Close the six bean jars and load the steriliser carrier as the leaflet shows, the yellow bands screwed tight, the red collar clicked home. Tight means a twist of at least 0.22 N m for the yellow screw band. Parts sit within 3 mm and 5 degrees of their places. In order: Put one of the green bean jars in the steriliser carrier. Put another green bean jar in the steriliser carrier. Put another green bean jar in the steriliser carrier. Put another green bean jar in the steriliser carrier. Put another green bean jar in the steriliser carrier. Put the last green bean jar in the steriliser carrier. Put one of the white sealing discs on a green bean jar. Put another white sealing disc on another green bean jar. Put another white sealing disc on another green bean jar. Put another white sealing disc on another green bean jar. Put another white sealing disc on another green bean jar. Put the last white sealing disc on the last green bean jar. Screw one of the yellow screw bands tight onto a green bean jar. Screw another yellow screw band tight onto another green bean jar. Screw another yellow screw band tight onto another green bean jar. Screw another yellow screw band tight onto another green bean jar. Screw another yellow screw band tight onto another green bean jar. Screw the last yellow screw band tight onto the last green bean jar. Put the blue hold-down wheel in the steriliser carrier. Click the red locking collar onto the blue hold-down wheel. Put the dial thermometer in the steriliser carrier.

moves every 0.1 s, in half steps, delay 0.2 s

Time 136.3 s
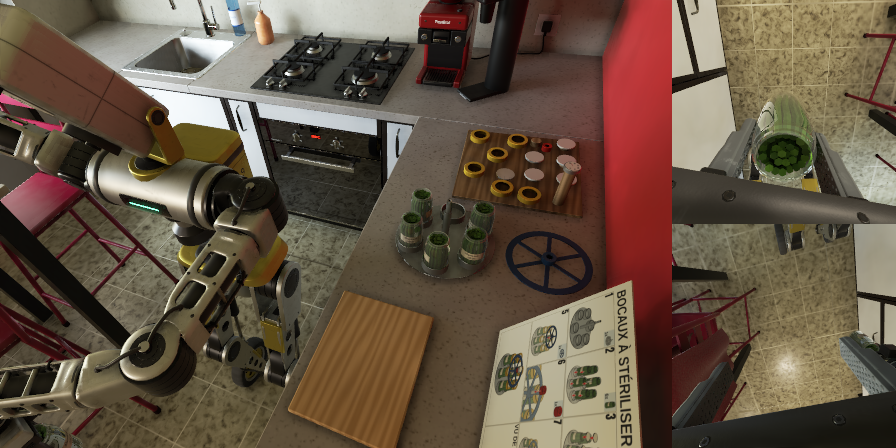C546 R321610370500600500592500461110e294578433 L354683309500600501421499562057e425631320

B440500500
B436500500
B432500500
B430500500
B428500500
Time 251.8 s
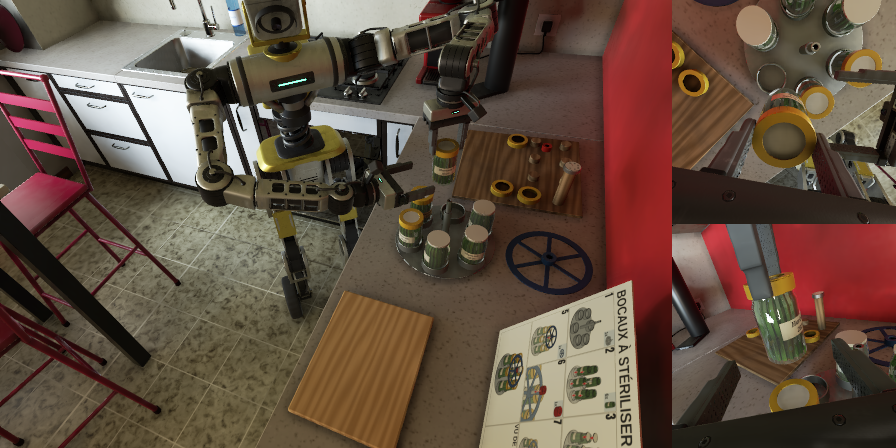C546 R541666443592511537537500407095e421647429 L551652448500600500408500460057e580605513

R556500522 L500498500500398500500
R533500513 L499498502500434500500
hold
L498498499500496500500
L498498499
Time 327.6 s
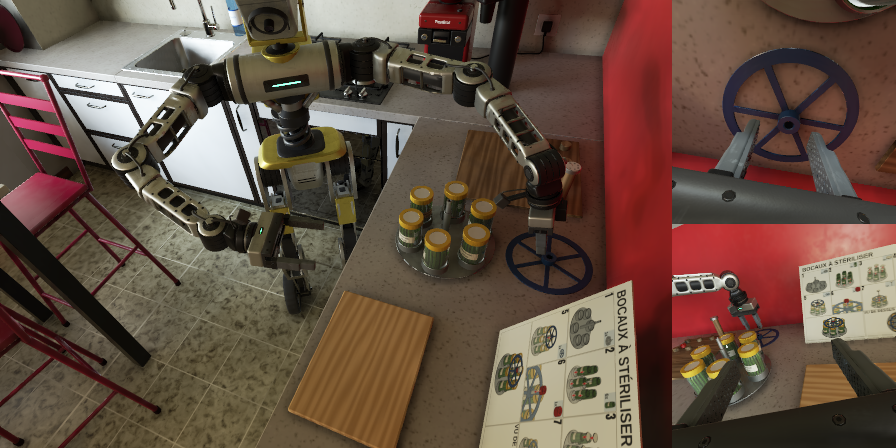C546 R476654382598511485485500401095e368637437 L606694402522597489546500589050e569628475

L510506497
L501500498498500499500
hold
L500500500
L500504500
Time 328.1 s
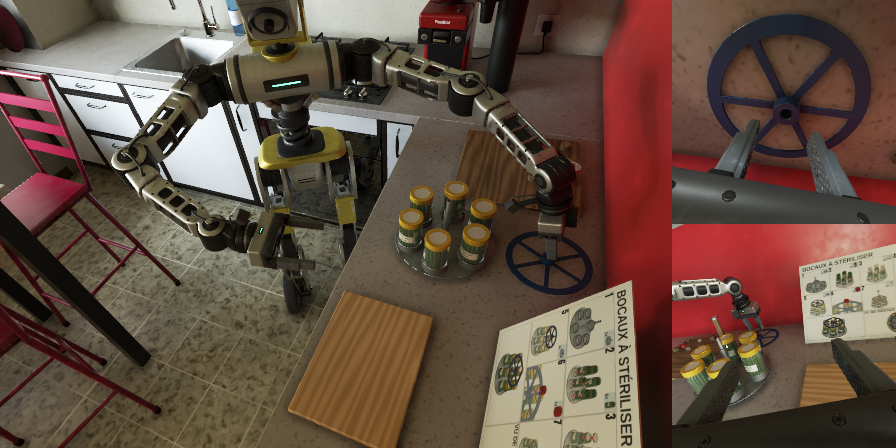C546 R476654382598511485485500401095e368637437 L610696401523597487549500587050e567631473

L500524500
L499546502
L499550502
L500538500
L501520498
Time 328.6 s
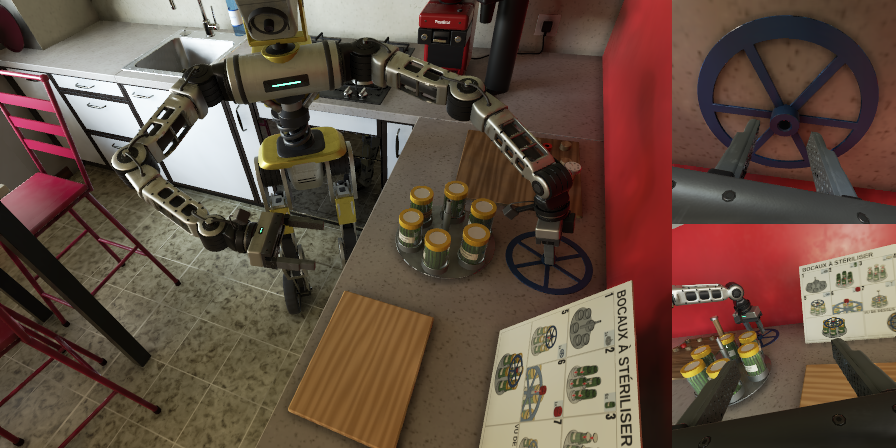C546 R476654382598511485485500401095e368637437 L610705402523597487549500587050e565635471

hold
hold
hold
L500500500500500500468
hold
hold
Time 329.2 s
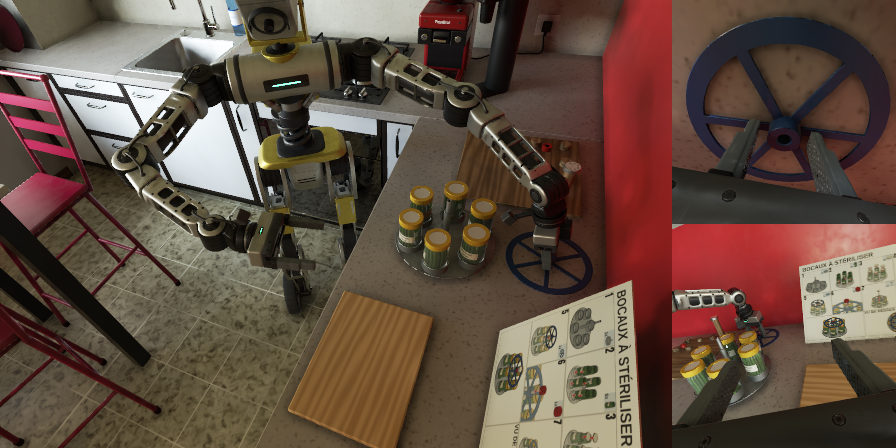C546 R476654382598511486485500401095e368637437 L610706402523597487548500587050e564636470

hold
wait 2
L497466501e515472510
L495432502e527452519
L487402506
L475392509
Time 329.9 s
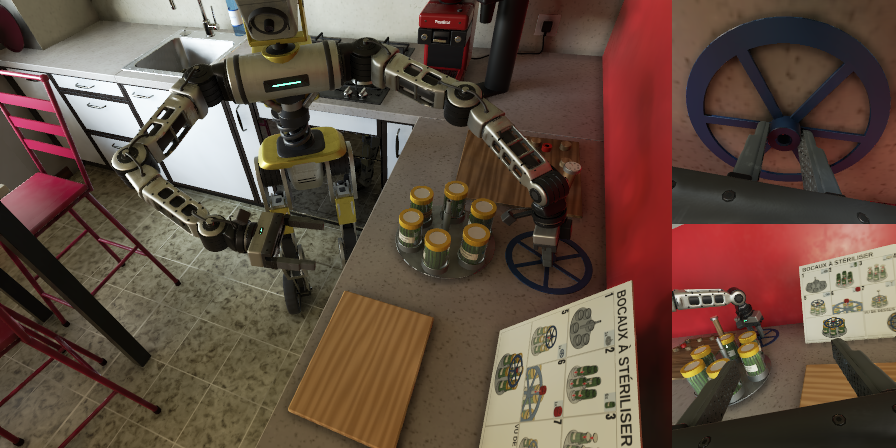C546 R476654382598511486485500401095e368637437 L610703402523597488549500587031e567631472

L469390513
L462396515500502500500
L444414523
L423432530e522466548
L410446535
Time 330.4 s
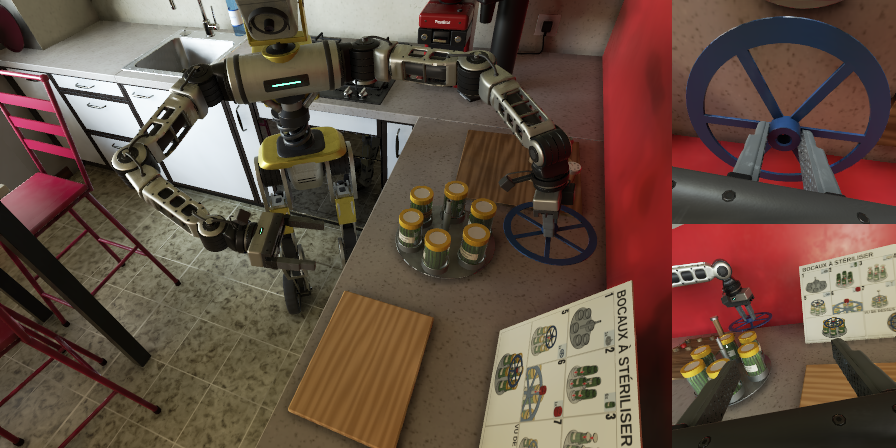C546 R476654382598511486485500401095e368637437 L602676405523596487549500587031e574619484

L403454538499502502500
L400468540
L399480541502502501500
L397488541502502501500
L396492540e501492507
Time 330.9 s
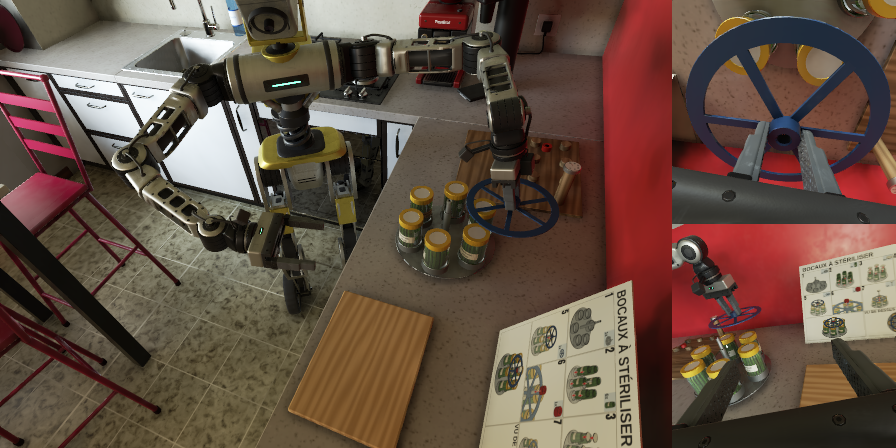C546 R476654382598511486485500401095e368637437 L578665415523596487550500587031e578615493

L395494542499502502500e498490499
L397496541e495490491
L410498535500502500500e494494487
L429498527e493492484
L457496515
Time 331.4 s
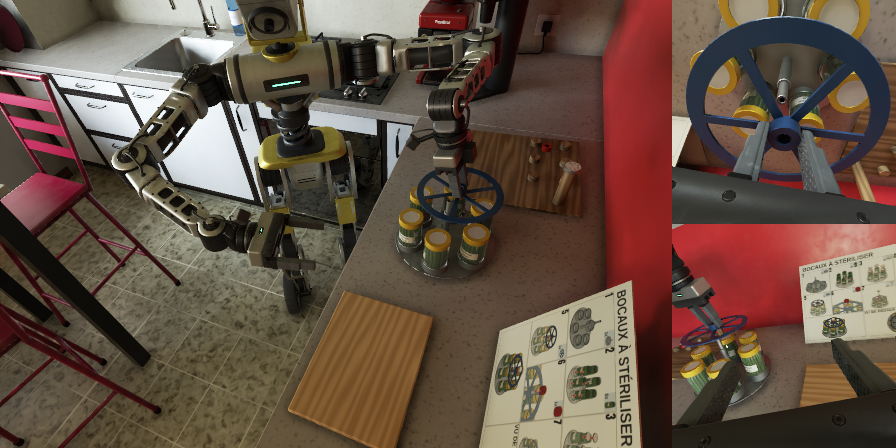C546 R476654382598511486485500401095e368637437 L551664426522597486551500586031e578614493

hold
hold
hold
L518506488
L532514479500502500500
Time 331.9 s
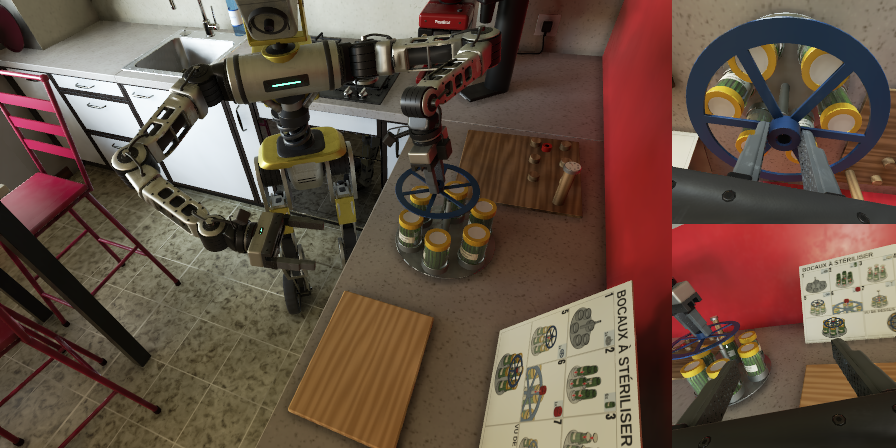C546 R476654382598511486485500401095e368637437 L544664428522597487552500586031e577613492

L534518479
L526516484
L514514493
L505512498
L500512500
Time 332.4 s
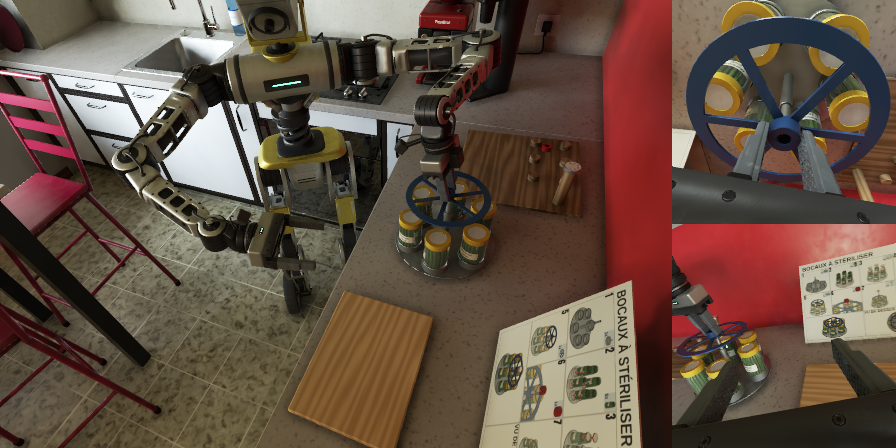C546 R476654382598511485485500401095e368637437 L551668424522597487552500585031e578615492

L498512499
L498508499
hold
hold
hold
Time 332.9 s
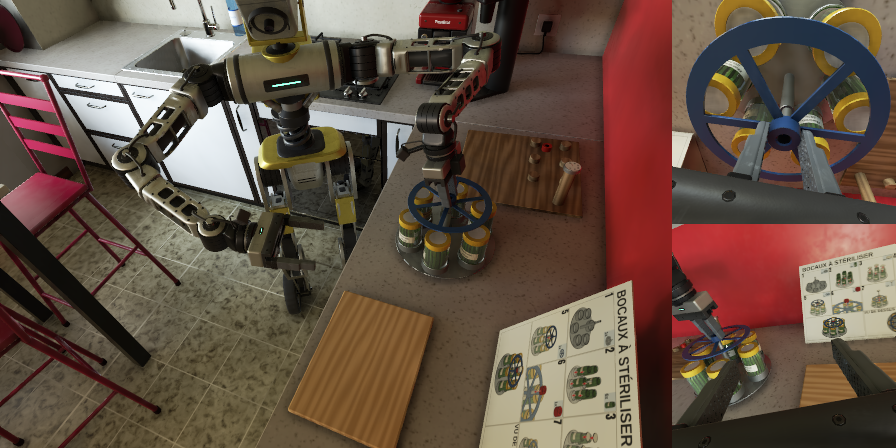C546 R476654382598511486485500401095e368637437 L551671424522597487552500585031e578616492

L500516500
L500536500
L499538502
L499524502
L500510500
L500502500
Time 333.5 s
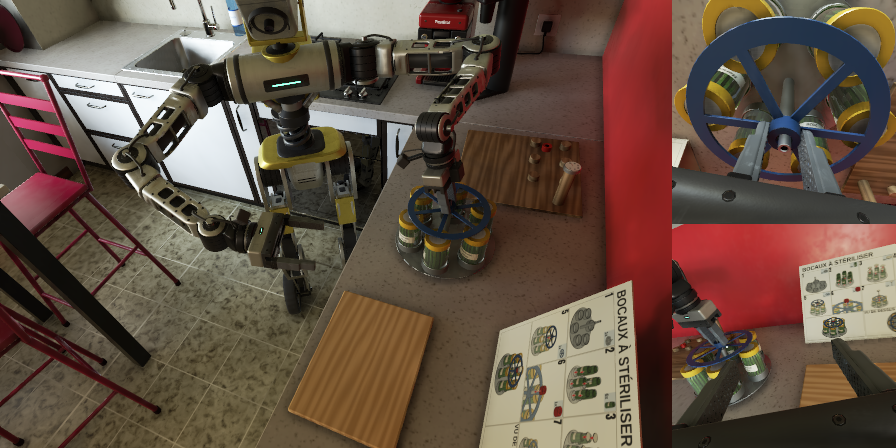C546 R476654382598511485485500401095e368637437 L551678424522597487552500585031e578618491

hold
hold
L500502500500500500515
hold
hold
hold
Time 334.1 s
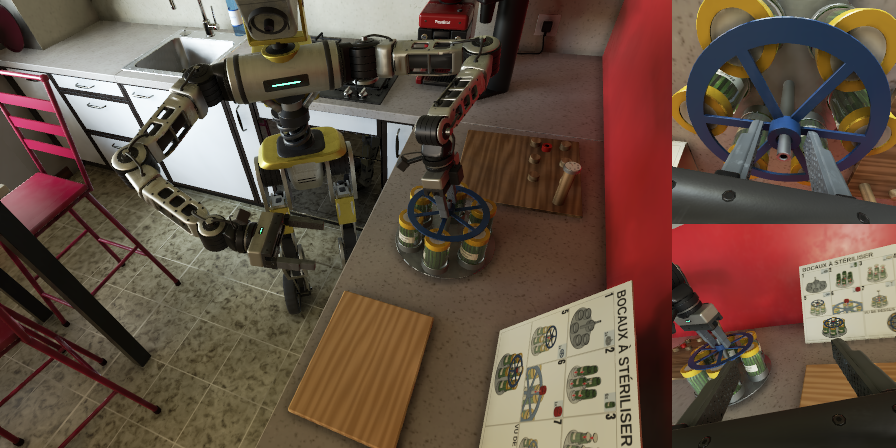C546 R476654382598511486485500401095e368637437 L551679424522596486552500585046e578618491

L500484500
L500452500
L508436507499492502500
L523442522498480506497
L544464539494464509500
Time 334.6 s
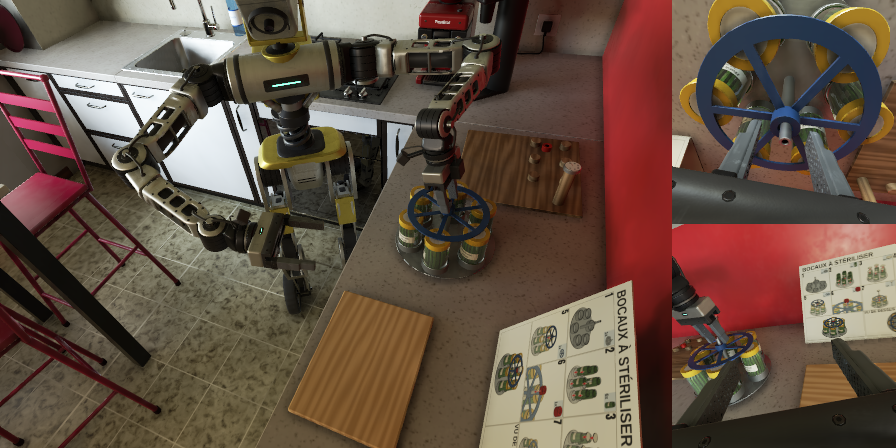C546 R476654382598511486485500401095e368637437 L552671424522597486551501586046e578616493

L566488557491446511500
L578510568490436513500
L581522571490432513500
L579526571493432512500
L580526569493432512500
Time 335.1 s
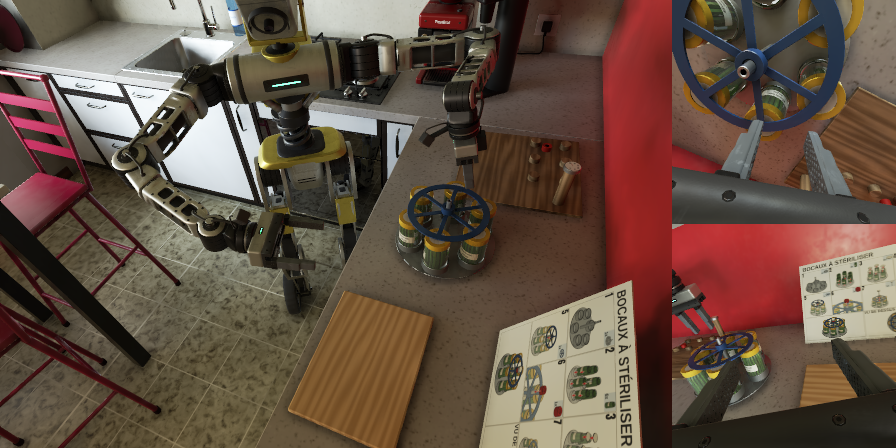C546 R476654382598511486485500401095e368637437 L568669439518598488504511599043e583621513

L580528569493432512500
L579528571494432510500e489524575
L579528571496434511500e487528566
L580528569496434511500
L580528569496432509500
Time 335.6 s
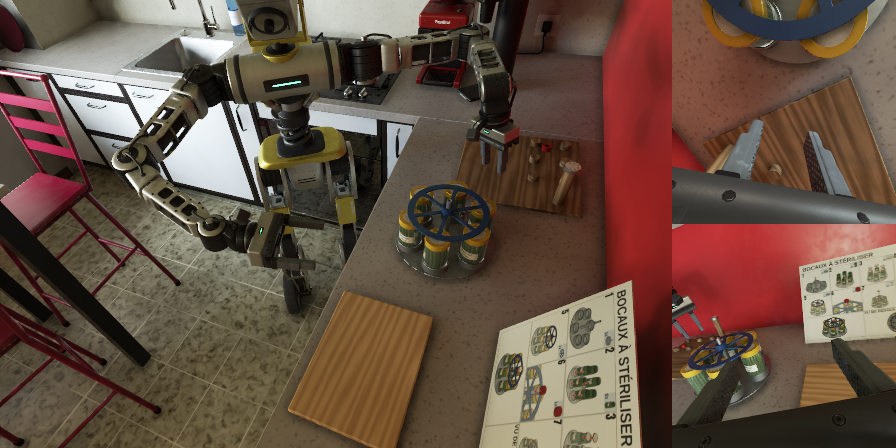C546 R476654382598511486485500401095e368637437 L590676458513599492444514581043e582628534

L581528571497432507500
L579526571497432507500
L579528571497432507500
L580528569497432507500e493512519
L580528569499432508500e493514512
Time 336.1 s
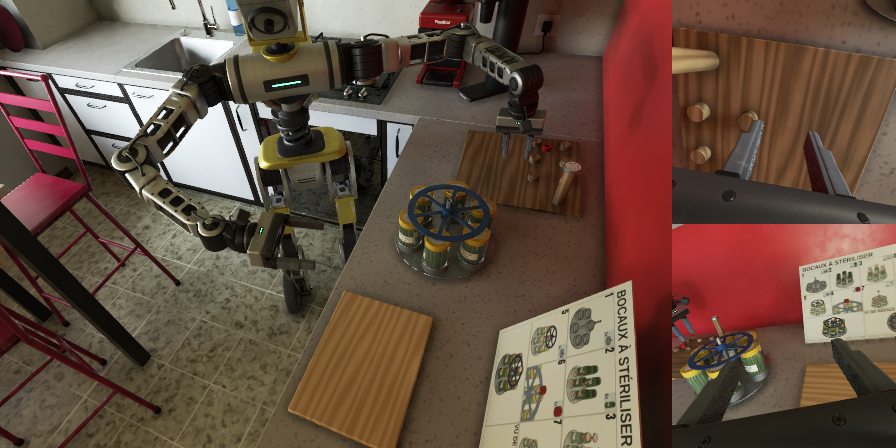C546 R476654382598511486485500401095e368637437 L611683477508600495406509532043e578631546

L580526569499432508500
L580526569500432506500
L579528571502432505500
L578526568502432505500
L573524564502438505500
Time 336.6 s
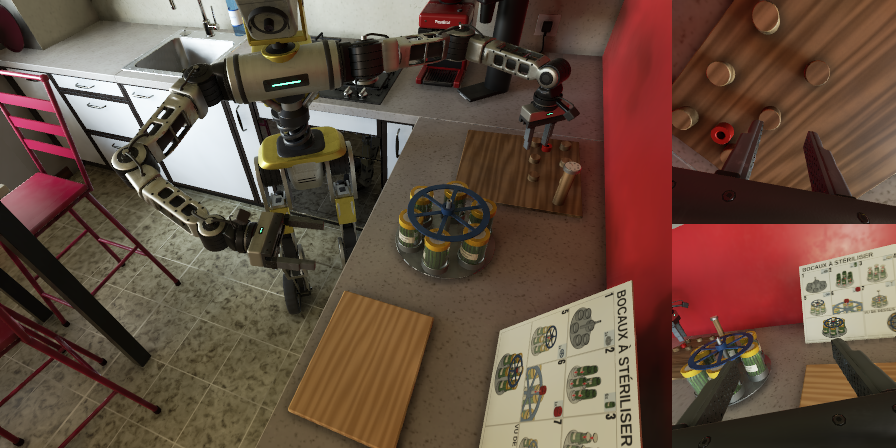C546 R476654382598511485485500401095e368637437 L632691495503600498405502469043e578632546

L563522553503448503500
L542514534502464501500
L520504515
hold
hold
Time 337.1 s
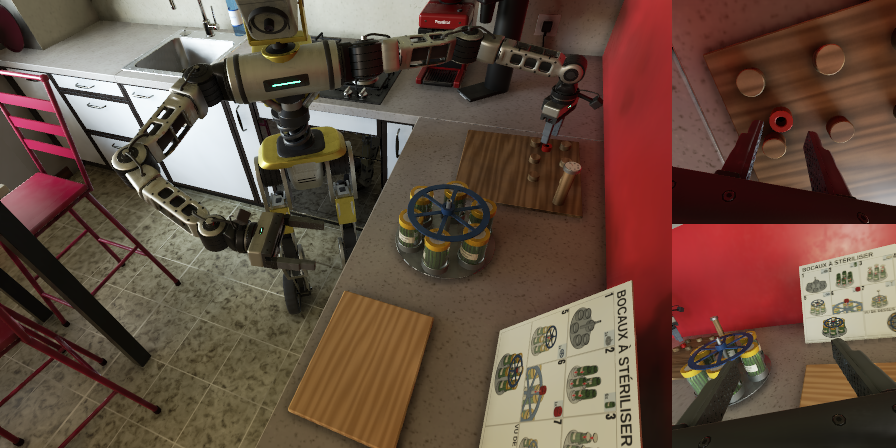C546 R476654382598511485485500401095e368637437 L645695507500600500424500434043e581630538

hold
L500526500
L501550498
L503550499
L503536499500500500500
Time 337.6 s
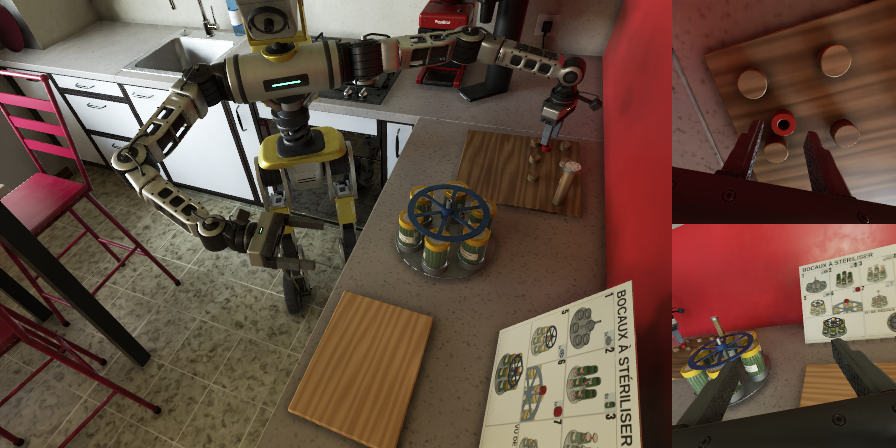C546 R476654382598511485485500401095e368637437 L645700507500600500424500435043e581630536

L500520500
hold
hold
L500498500500500500470
hold
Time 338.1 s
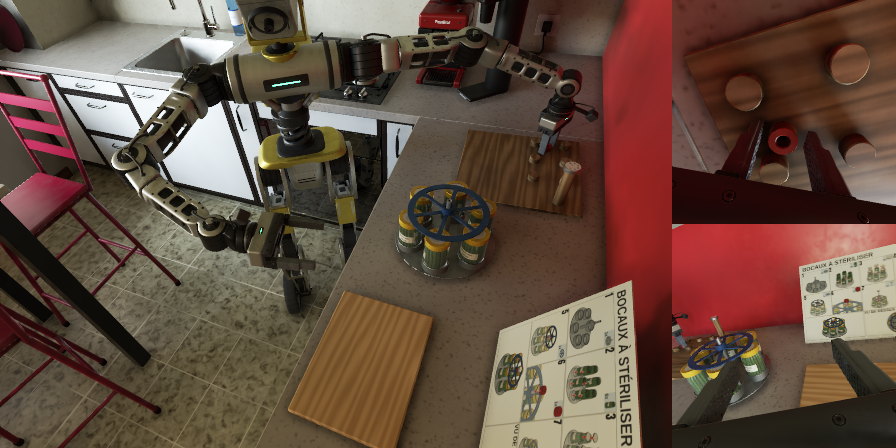C546 R476654382598511486485500401095e368637437 L646705507500600500424500435043e582630533

L499500502
hold
hold
hold
L497474497
L491446490
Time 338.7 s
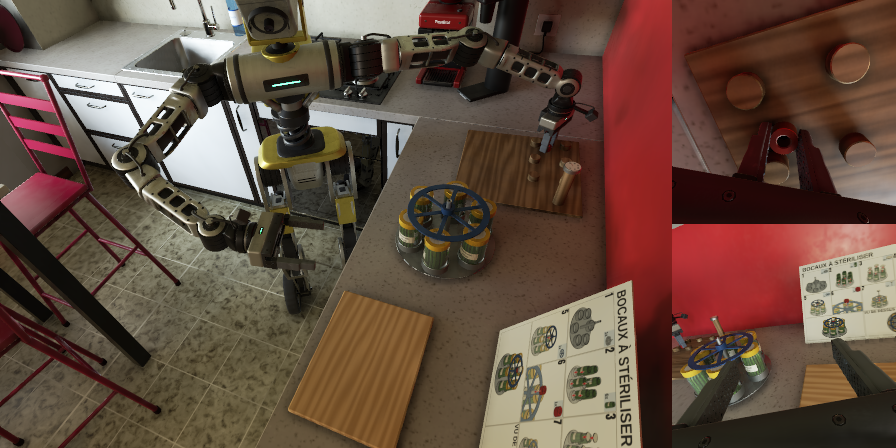C546 R476654382598511486485500401095e368637437 L646705507500600500424500435026e582630534

L472442474
L450454454
L435464437e491508529
L429470430e493506519
L425474429e497504507
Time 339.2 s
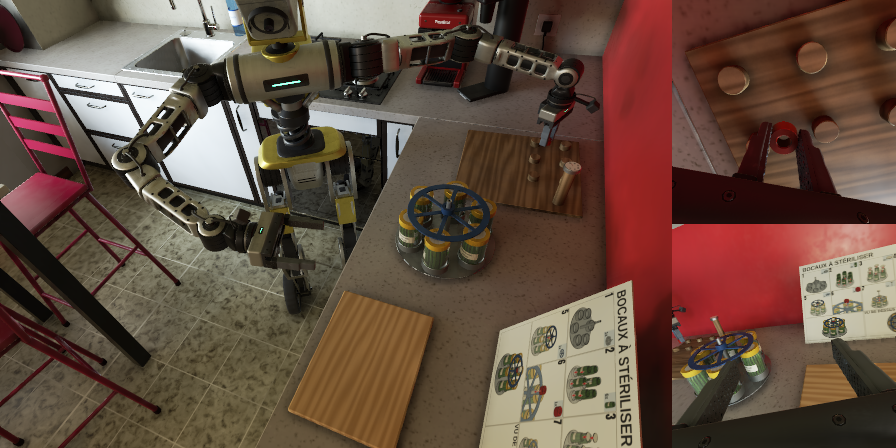C546 R476654382598511486485500401095e369637437 L638694500501600500424501435026e579631542

L424474431
L426474427
L426474427
L423474428
L425474429
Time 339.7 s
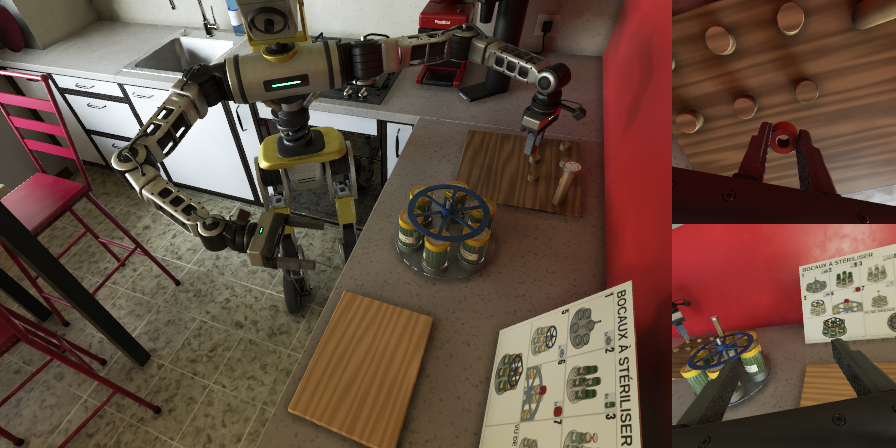C546 R476654382598511486485500401095e368637437 L619687481501600500424501435026e580630541

L425474429
L425474429
L425472429
L425472429
L425474429
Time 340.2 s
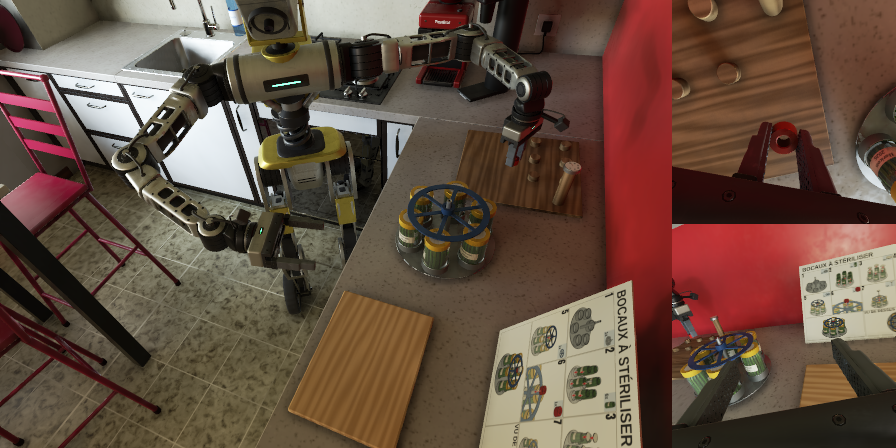C546 R476654382598511485485500401095e368637437 L599680462500600500424500435026e582626531

L427474430
L425474429
L425474429
L426472427e490468423
L428472428
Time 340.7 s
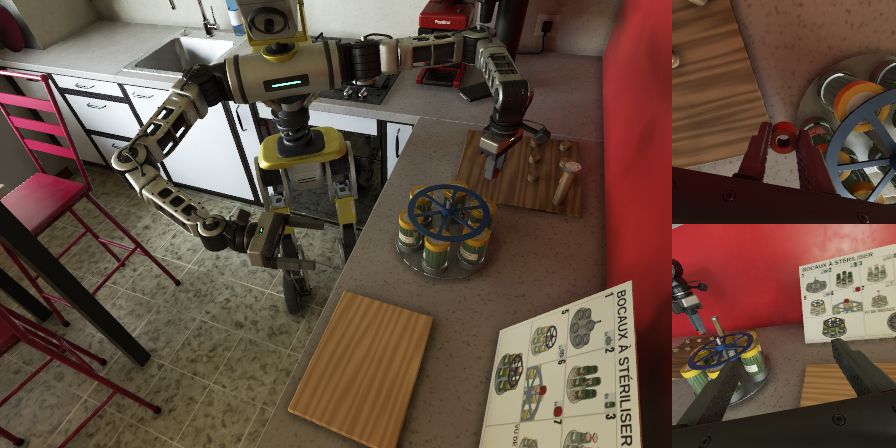C546 R476654382598511485485500401095e368637437 L577672441500600500424501435026e583621513

L427474430
L426480432
L436486440
L448490451
L472496474
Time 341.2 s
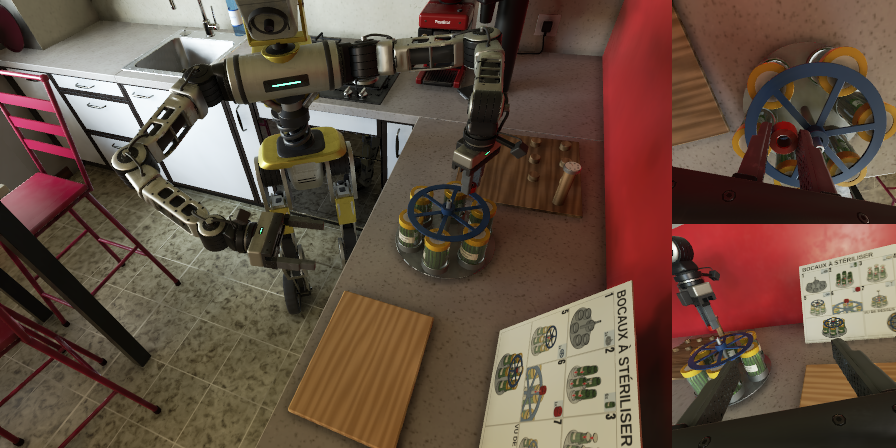C546 R476654382598511485485500401095e368637437 L559666424500600500424500435026e578614492

hold
hold
hold
L488512514
L479522526
